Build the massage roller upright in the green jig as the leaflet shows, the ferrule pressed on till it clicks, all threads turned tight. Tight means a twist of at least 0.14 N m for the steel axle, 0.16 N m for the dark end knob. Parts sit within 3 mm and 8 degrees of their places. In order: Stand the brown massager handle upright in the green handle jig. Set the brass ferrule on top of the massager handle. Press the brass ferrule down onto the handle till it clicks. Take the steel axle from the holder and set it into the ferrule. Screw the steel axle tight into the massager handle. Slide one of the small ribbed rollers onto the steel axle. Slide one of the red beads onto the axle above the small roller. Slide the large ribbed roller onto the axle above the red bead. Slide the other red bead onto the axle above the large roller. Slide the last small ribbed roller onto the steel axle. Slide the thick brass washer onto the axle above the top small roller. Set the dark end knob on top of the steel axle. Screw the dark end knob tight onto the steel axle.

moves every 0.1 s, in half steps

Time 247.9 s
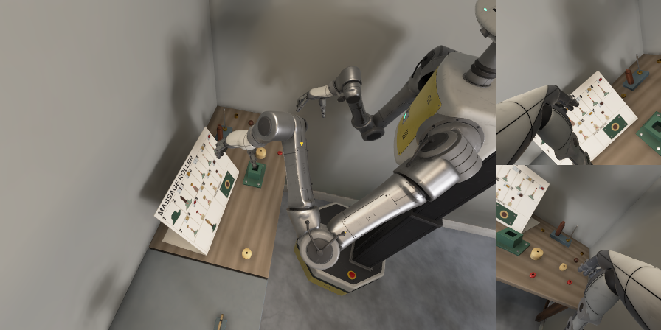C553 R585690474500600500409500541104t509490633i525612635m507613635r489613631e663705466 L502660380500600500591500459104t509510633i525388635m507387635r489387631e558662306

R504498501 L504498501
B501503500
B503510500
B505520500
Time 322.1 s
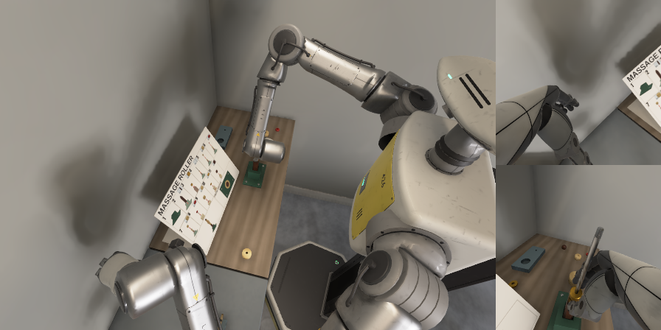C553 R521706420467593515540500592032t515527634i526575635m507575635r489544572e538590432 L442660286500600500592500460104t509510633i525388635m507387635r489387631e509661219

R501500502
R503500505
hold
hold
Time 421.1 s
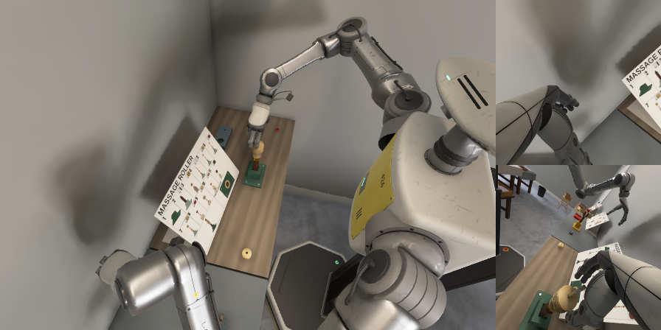C553 R520680421498600501459500409062t512512634i525589635m507590635r489544571e604601476 L442660286500600500591500459104t509510633i525388635m507387635r489387631e509661219

R511412520500488500500
R521436545500472500500
R533470571499458498500
R540492585499450498500
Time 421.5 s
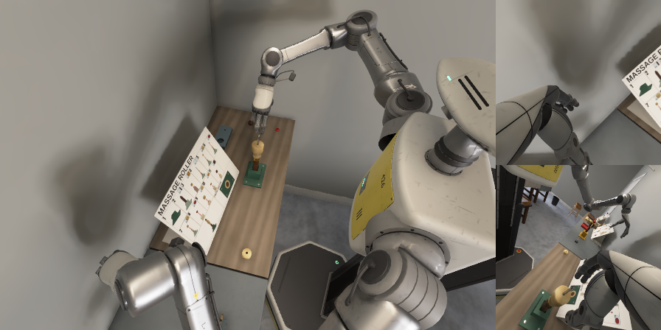C553 R523665427497600501473500404062t512512634i525589635m507590635r489544571e608597476 L442660286500600500591500459104t509510633i525388635m507387635r489387631e509661219

R539500587501448498500
R536514582501448498500e488506499
R536528576501448498500
R532546566503448497500
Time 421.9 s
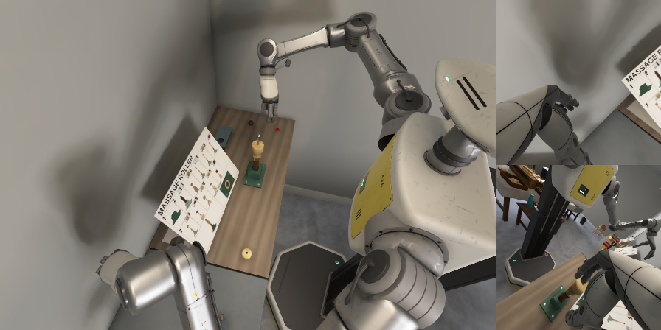C553 R532668447497600499514499401062t512512634i525589635m507590635r489544571e608599476 L442660287500600500591500459104t509510633i525388635m507387635r489387631e508662220

R530562560503448497500
R528572557502448499500
R528574557502448499500
R527572557502448499500
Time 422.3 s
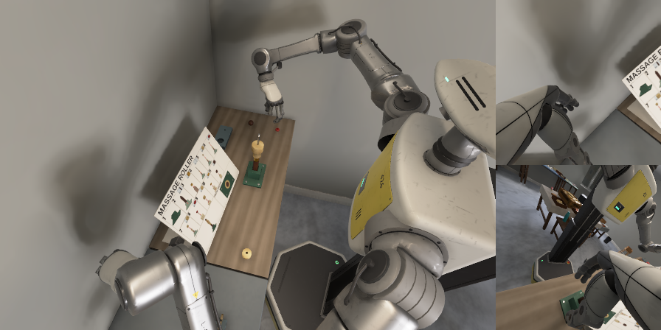C553 R538681459498600499549500413062t512512634i525589635m507590635r489544571e603605476 L442660287500600500591500459104t509510633i525388635m507387635r489387631e508661219

R528572557502448499500
R529572555504448499500
R529572555504448499500
R528572557502448499500
